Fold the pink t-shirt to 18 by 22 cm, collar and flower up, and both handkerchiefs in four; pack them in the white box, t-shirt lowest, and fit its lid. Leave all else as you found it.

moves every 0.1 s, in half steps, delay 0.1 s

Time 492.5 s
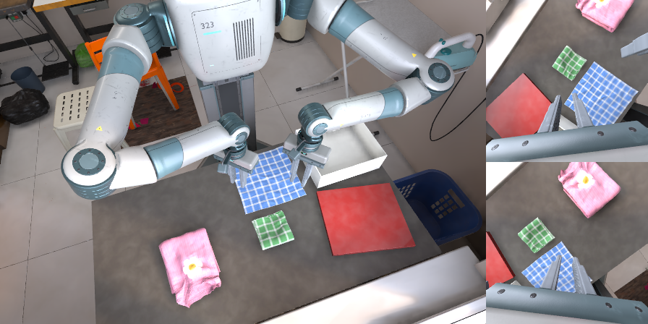C558 R483710364498600495412500547028e413622326 L532710363492599485412500548027e616643404

R498462501e500464500 L498462501e497462499
R498474501e501472502 L498472501e497468502
hold
hold
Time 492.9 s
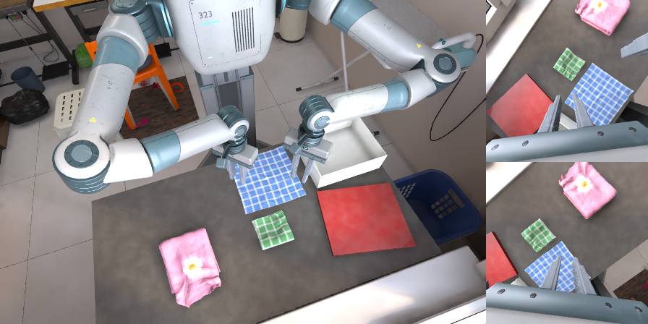C558 R483704364498600495412500547028e414614326 L532704363492599485412500548027e616635404

L499500503
hold
hold
hold
R522510531501490502500 L502514508502490499500
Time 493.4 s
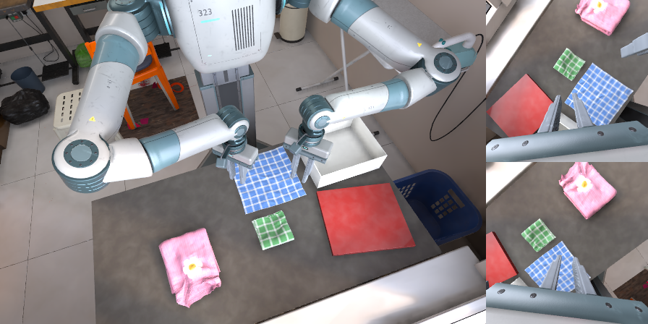C558 R483705364498600495412500547028e413614326 L532704363492599485412500548027e616635404

R543522560503480501500 L505532513504480500500
R561534583503474501500 L510546517506474499500
R565534587502472499500 L513548518506472499500
R565534587502472499500 L511548519506472499500
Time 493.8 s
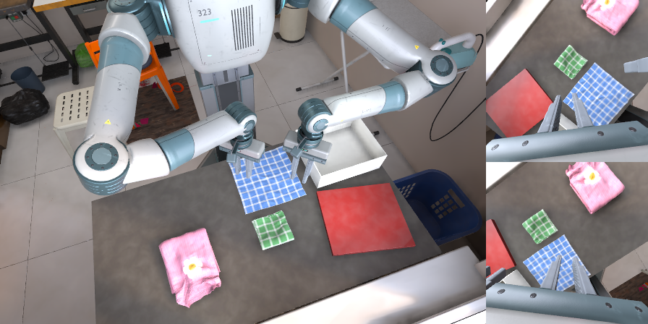C558 R489708372498600496408499539028e424619327 L533709365494599487408499539027e616639406

R563534586503472498500 L508546518506472499500
R563534586503472498500 L507546517506470499500
R562534585503472498500e599536533 L507548517506470499500
R562534585503472498500 L508548518504470500500
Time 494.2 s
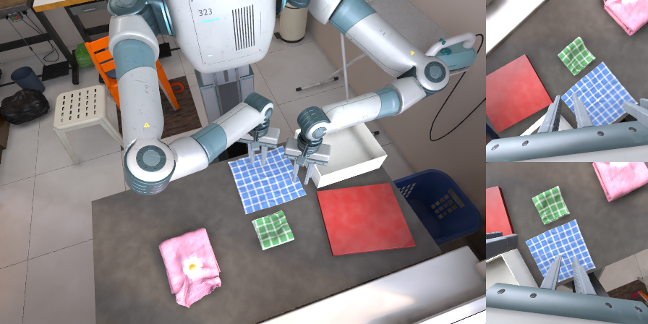C558 R502715389499600498402499520028e448629332 L535719368497599490402499519027e614647409

R559536584503474498500 L508548518504472500500
R556536583503474498500 L510546517506472499500
R549538578502472499500 L508546518506472499500
R541542573502474499500 L508546518506472499500
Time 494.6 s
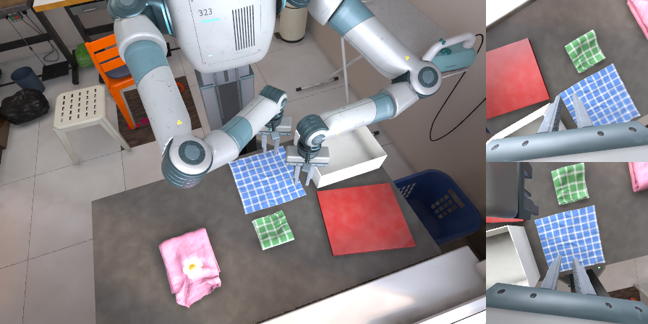C558 R512721402499600499400499505028e461634338 L537727371498600493400498504027e614651412

R535546565502476499500 L507546517506472499500e495524516
R527548560502478499500 L509546516506472499500e494522515
R521550557499478498500 L507548517506472499500e495524516
R517552555499476498500e523560544 L508548518506470499500e495526519
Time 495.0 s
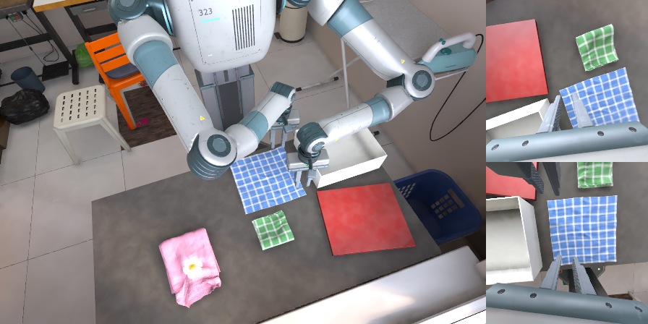C558 R519731415499600500401499488028e475642349 L539737374500600497401499484027e612657416

R517552555499476498500e503586549 L507544517504472500500e495524519
R516554553502478499500e488600553 L504530511
R514550549500480500500e493584552 L501514506502492499500
R508534535500486500500
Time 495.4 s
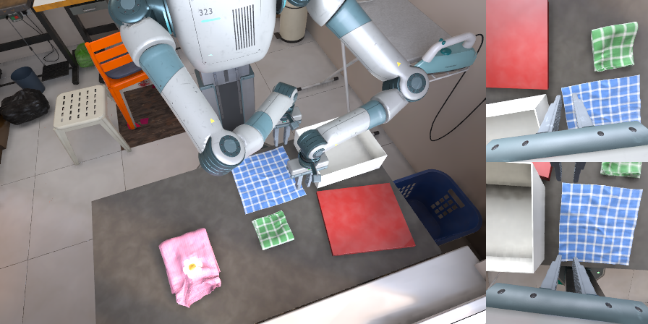C558 R523741425499600500404499474028e475658359 L540744376500600500405500470027e612660418

R503516517499492498500
hold
hold
hold
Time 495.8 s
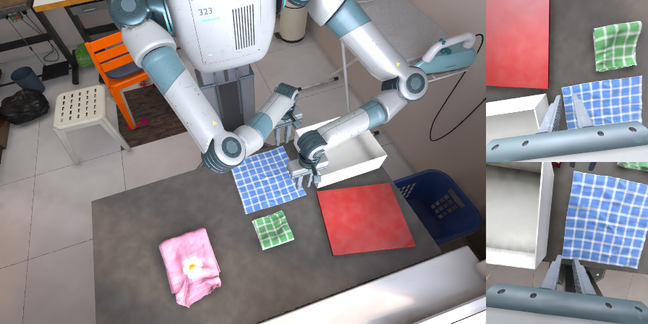C558 R524744428500600500405500469028e475660361 L541744376500600501405501469027e612660418

hold
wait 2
R497496502
hold
hold
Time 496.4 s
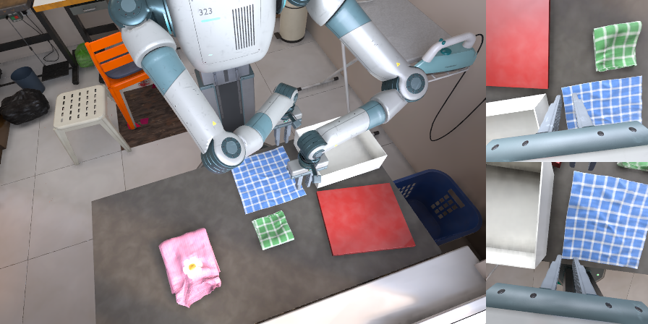C558 R524744428500600500405500469028e475660361 L541744376500600501405501469027e612660418

hold
R493534499e483526507 L496532498
R489566497e461558520 L497562495
R489570497e460560523 L496566498
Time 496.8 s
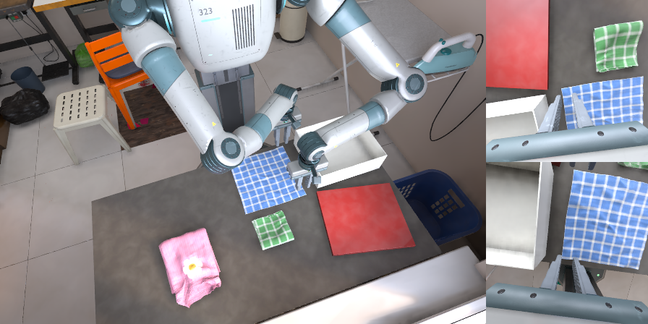C558 R523747428500600500405500469028e475661361 L541747376500600501405500469027e611661418

R493546499 L499544498
R497528502 L498528501
R498524501 L498522501
R498522501 L498522501
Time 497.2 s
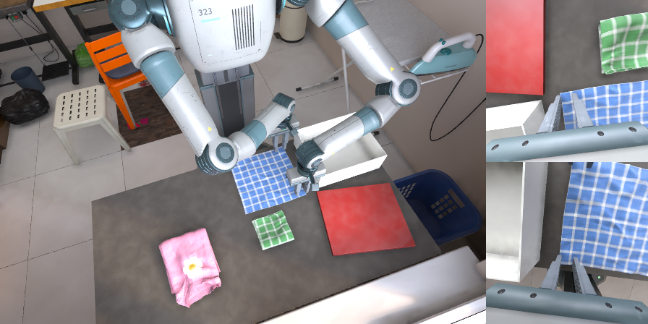C558 R522756427500600500405500469028e469669364 L540756376500600501405501469027e609665419

R498520501 L498520501
R498512501
R498506501 L498504501
R498502501500500500495 L498502501500500500496
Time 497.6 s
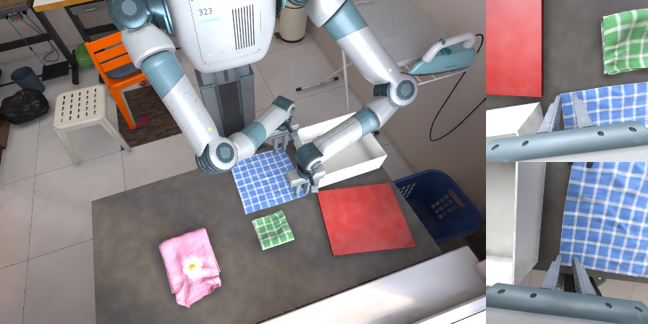C558 R522759428500600500405500469028e469671365 L540759375500600501405501469027e608666419

hold
hold
L498502501500500500497
hold
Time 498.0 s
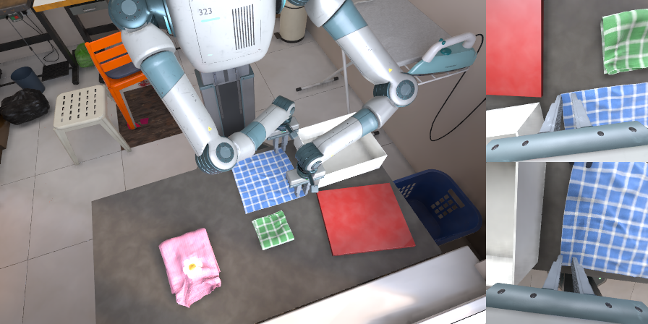C558 R522759428500600500405500469023e469671365 L540759375500600500405500469021e608666420

hold
R498502501500500500496 L499502503500498500497
hold
R497502499500500500497
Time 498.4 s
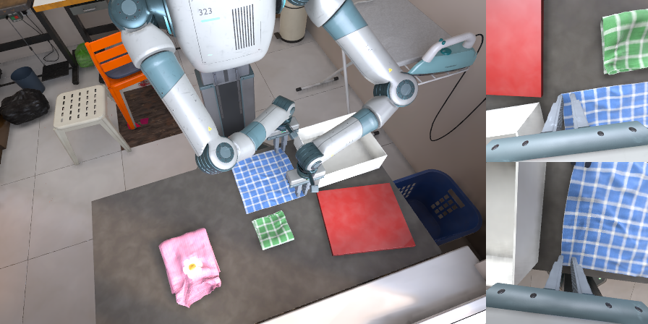C558 R522759428500600500405500469019e469671365 L540759375500600500405500469018e608666420

hold
R497502499500500500497 L499502503499500498496
hold
L499502503500500500497
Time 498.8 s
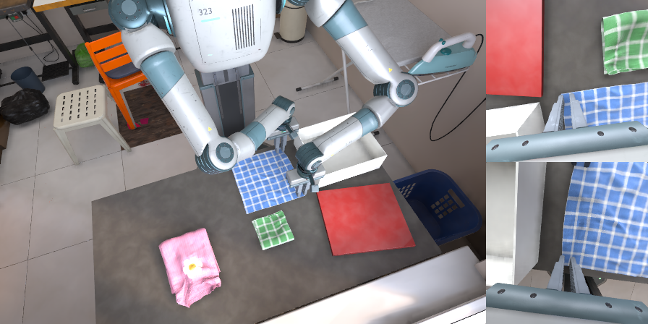C558 R522759428500600500405500469014e469671365 L540759375500600500405500469014e608666420

hold
R497502499500500500496 L498502501502500499497
hold
R497502499500500500497
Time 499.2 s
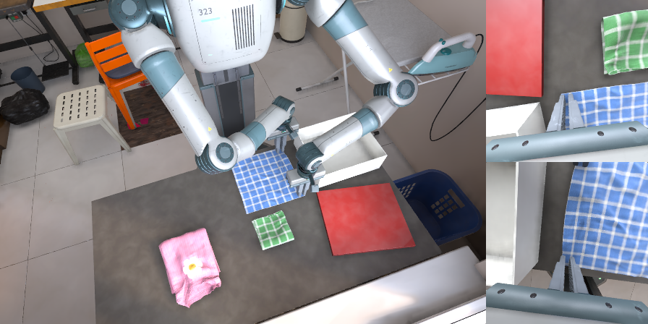C558 R522759428500600500405500469010e469671365 L540759375500600500405500469008e608666420

L498502501500500500500
R498502501498500501505
hold
hold
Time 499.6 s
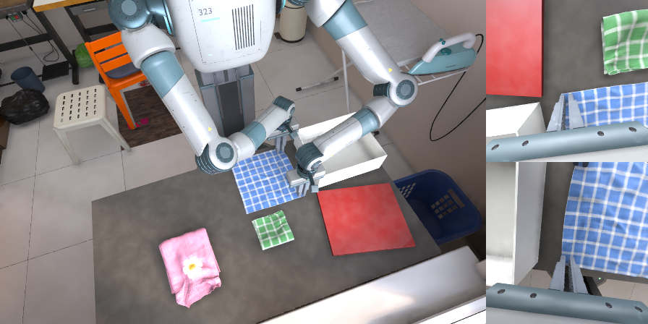C558 R522759428500600500405499468009e469671366 L540759375500600500405500469008e608666420

hold
R498502501500500500497 L498502501500500500497
hold
hold
R498502501502500499505 L499502503500500500507
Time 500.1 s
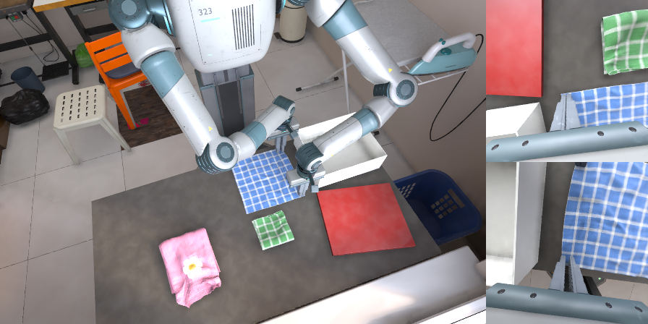C558 R522759428499600500405499468009e469671366 L540759375500600500405500469000e608666420

hold
hold
hold
hold
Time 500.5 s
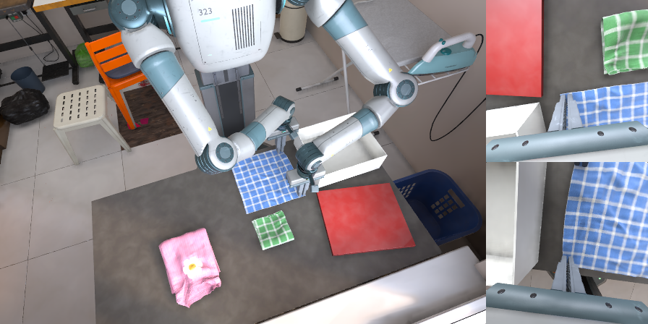C558 R522759428500600500405500468004e469671365 L540759375500600500405500469004e608666420

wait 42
R497502499498502501495 L499502503500500500495
hold
hold
R498502501500500500500
hold
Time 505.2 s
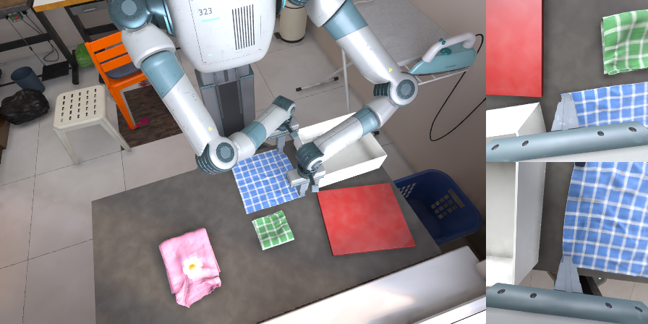C558 R522759428500600500405500469000e469671366 L540759375500600500405500469000e608666420

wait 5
R487490498 L492490498
R477480497500500500513 L484478493502500499513
R480478497 L484478493
R488486500
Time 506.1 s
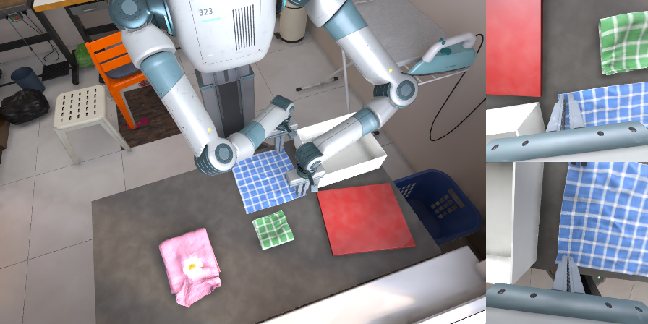C558 R520757427500600500405500469013e468670364 L539757375500600501405500469013e607666419

hold
R498498504500500500513 L498498501499500498513
hold
R497500502500500500513 L498498501500500500513
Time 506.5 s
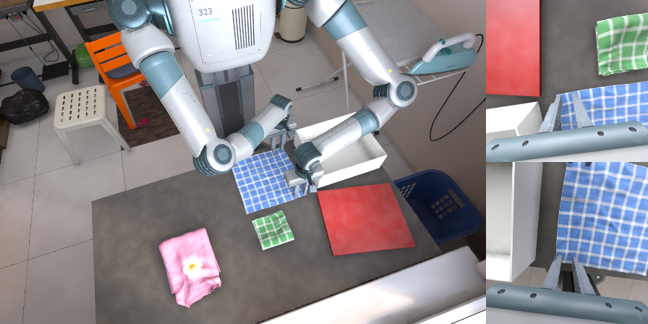C558 R520756427500600500405500469026e468670363 L539756374501600500405501469026e607666418

hold
R498500501
L498498501
L498500501
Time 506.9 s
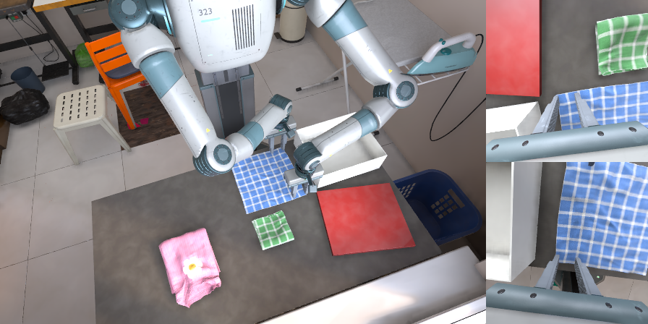C558 R519756427499600500405499469039e468670363 L539756374500600501405500469039e607666418

R498504501 L498504501
R498510501 L498510501
R498516501 L498514501
R498516501 L498516501
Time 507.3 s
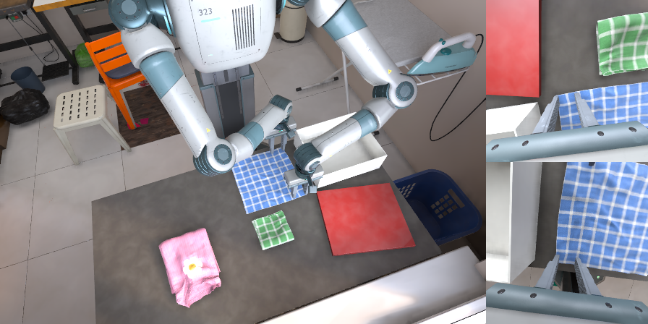C558 R519757427499600500405499469039e468670364 L539757374500600501405500469039e607666418

R497512499
R497504499499500498495 L497504502500500500495
hold
R496502500500500500490 L496502500500500500495
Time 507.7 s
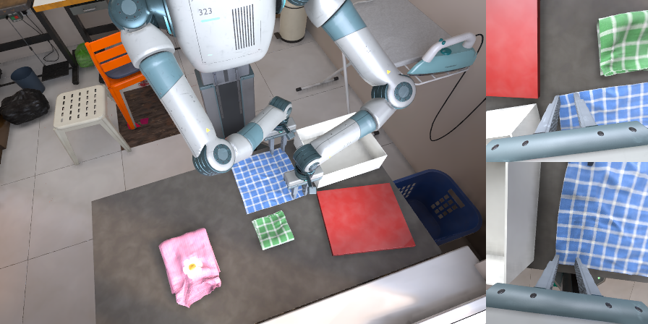C558 R519759427500600500405500469034e467671364 L538759374500600501405500469034e606667418

R495502498
R493502499500500500496 L496502500500500500496
L493502499
R492502498500500500495 L493502499499500498494
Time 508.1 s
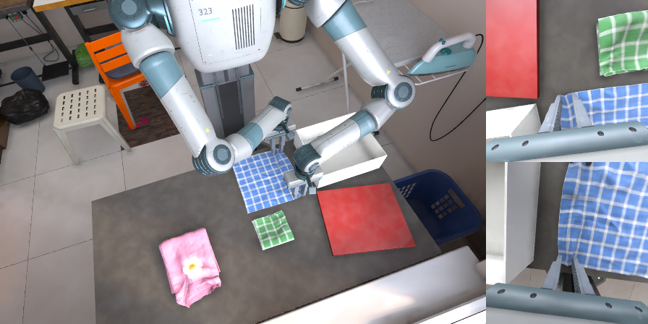C558 R519759427500600500405500469025e467671364 L538759374500600501405500469025e606667418

hold
R492502498500500500495 L494502501500500500496
L493502499
R493502499500500500495 L493502499500500500495
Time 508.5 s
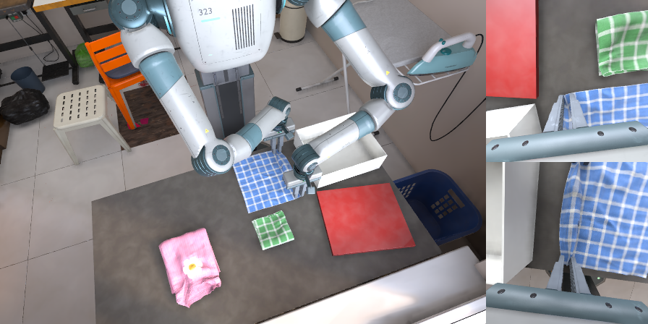C558 R519759427500600500405500469015e466671364 L538759374500600500405500469015e605668418

R493502499
R493502499499500503497 L494502501500500500497
R492502498 L493502499
R495502498500500500495 L493502499500500500495
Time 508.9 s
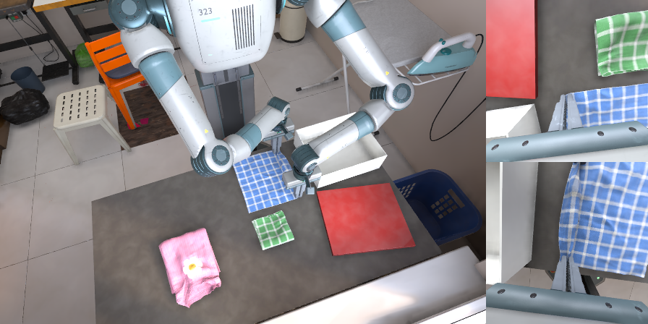C558 R518759427500600500405500469005e466671363 L537759374500600500405501469004e605668418

R492502498 L491502500
hold
hold
hold
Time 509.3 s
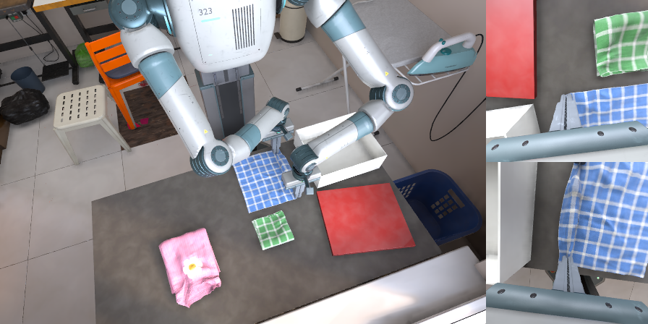C558 R518759426500600500405500469002e465671363 L537759374501600500405501469002e604668417

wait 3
R490488499 L491488500
R485474497500500500500 L486474499501500497500e497490483
R485460497501500497500 L485460497
R483458498 L485456497502500496500
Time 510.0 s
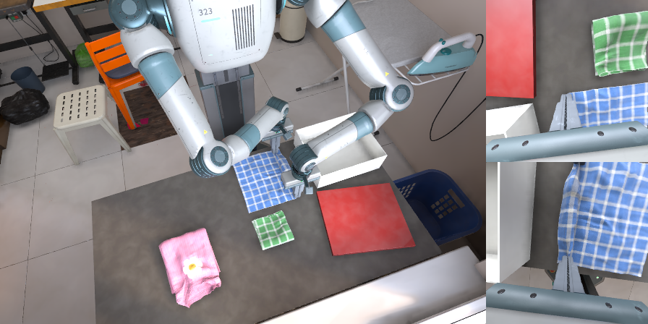C558 R516756426501600500405501469002e464669361 L535756373501600500405501469002e604667415

R482458496501500497500 L484458500502500496500
R479460496502500495500 L480458497502500495500
R475460493503500494500 L476460495502500495500
R472462491502500492500 L471462493502500492500
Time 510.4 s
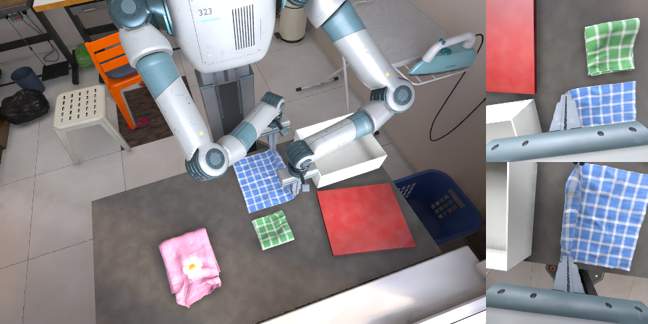C558 R513749425503600501405504469002e461667357 L532749373503600501405504469002e602665411

R469466490502500492500 L468466493503500489500
R467470491503500489500 L465470490505500488500
R466476492503500489500 L467476491505500488500
R467480491503500489500 L468480493505500488500
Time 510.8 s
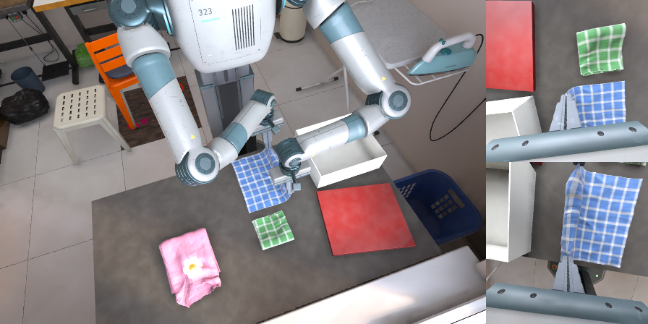C558 R508743423509600503405510469002e454665351 L527743371509600503405510469002e595665404

R468486493503500489500 L470484492503500489500
R470488492503500489500 L470486492503500489500e456496458
R470492492503500489500 L470490492503500489500
R470492492503500489500 L470492492502500487500
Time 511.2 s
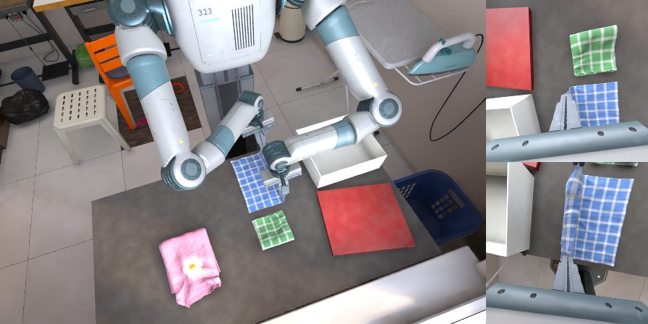C558 R503741422515599505406516469002e447664349 L522741369515599505406516469002e590666399

R468496493505500488500 L470496492504500486500
R468498493506500485500 L468498493505500484500
R468502493506500483500 L468500493506500483500e436490456
R468504493506500483500 L468502493505500481500e434478448
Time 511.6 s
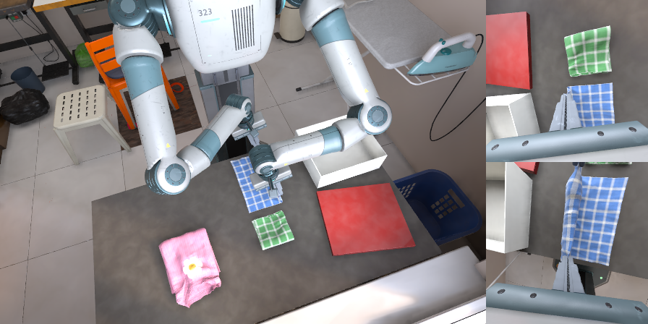C558 R497740420524597508408525470002e432664345 L516740368524597508408526470002e577666390

R468506493506500483500e392514504 L469504490506500483500e433468443
R471508493505500481500e376524517 L470508492506500483500e431468447
R471510493505500481500e366528528 L472510491505500484500e428468451
R473514492505500481500e368524535 L473512492505500484500e427470456
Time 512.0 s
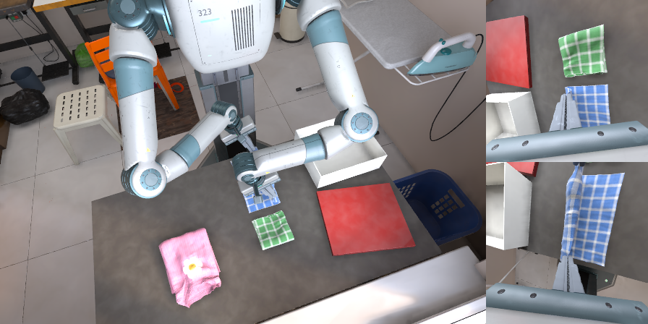C558 R492741418533594511411534471002e418667346 L512741366534593512411536471002e568662383

R473516492505500481500e370522542 L474514494505500484500e426482466
R475518493505502481500e363526559 L475516493506500483500e422486473
R476520495505502481500e362530576 L476520495505500481500e420488476
R475522493505500481500e368524584 L475520493505500481500e418494485
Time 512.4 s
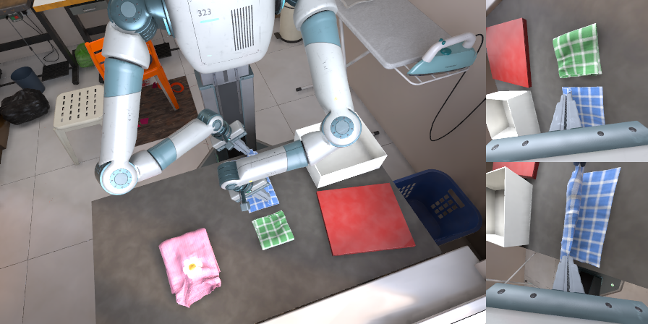C558 R487744417544588515416547473002e389673357 L506745364545588515416548473002e551657375

R475526493505500481500e381514579 L476524495505500481500e416508494
R478528494507500480500e399502569 L478526494505500481500
R481530495506500478500e416498559 L481528495505500481500
R484528495506502478500e430494551 L484528495505502481500
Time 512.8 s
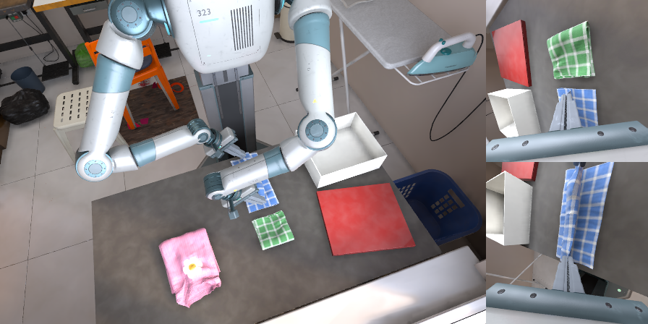C558 R483749415554582518422557475002e370675370 L502749363555581519423558475002e536659375

R486528496e453498538 L487526498504502486500
R489524497e472500527 L489524497
R492524498e486504520 L492522498
R495520498e491506517 L495520498
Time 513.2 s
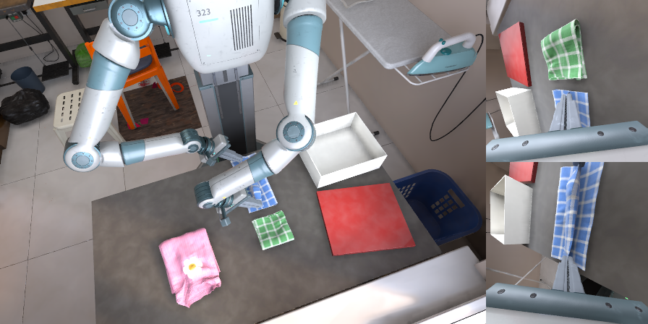C558 R480754414561577520427564476002e364675375 L499754362562576521428565477002e527662377

R497512502e494504510
Re496500505
hold
R501500502
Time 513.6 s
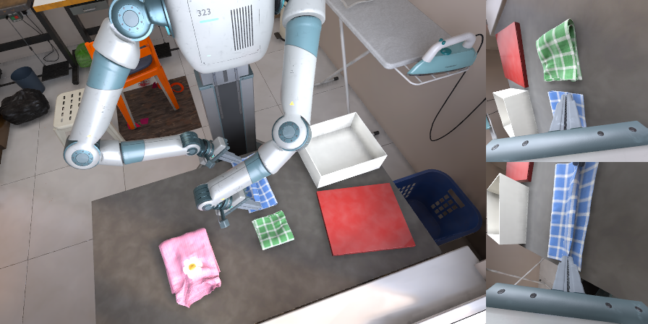C558 R479756414561577520427564477002e362675378 L498756362561576520427565477002e525663378

hold
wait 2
R504498502
hold
R504500502
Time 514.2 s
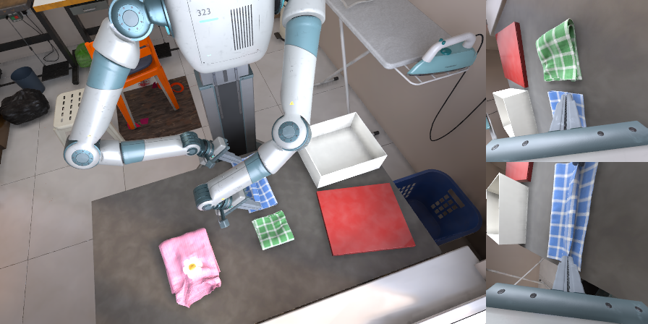C558 R479757414561577520427564476002e362675378 L498756362561576520427565477002e525663378

hold
hold
hold
R506494503500500500510 L505496504500500500510
R509490504500500500521e501506506 L510492506500500500521
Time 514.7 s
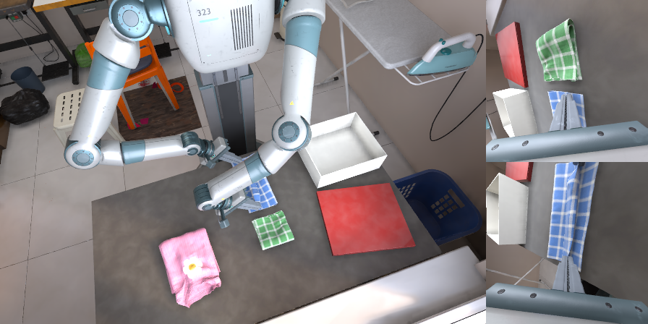C558 R479757414561577520427564476002e363676378 L498756362561576520427565477002e525663378

R509492504e500508512 L512490505
R509496504500500500511e499512514 L510494506498500501511
R512492505e501512513 L512490505
R509494504498500501513e501512513 L513492506500500500512
